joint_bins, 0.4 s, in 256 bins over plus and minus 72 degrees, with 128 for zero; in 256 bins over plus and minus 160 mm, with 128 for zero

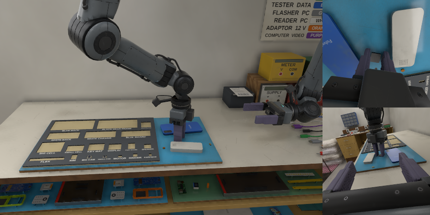R joints -14 35 -47 46 -57 75 136, 86 -206 115, 37 93 0, 93 -37 0, 94. L joints 11 19 -76 81 -34 -61 -32, 188 35 24, 0 -1 -100, -66 75 0, 27. Torso joints 692. Base. Camera -499 472 499, 81 -42 -40, -46 -89 1

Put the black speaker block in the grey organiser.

128 128 128 128 128 128 128 255 128 128 128 128 128 128 128 46 128 128 128 128
